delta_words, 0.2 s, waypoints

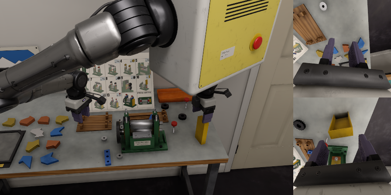R 230 671 834, 0 100 0, 35 0 -94, 70. L -266 641 788, 1 100 0, -43 0 -90, 35. Base. Camera 830, 0 57 82, 100 1 0

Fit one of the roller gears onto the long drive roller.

R down 4 L right 1 tipaway 0 B500501500
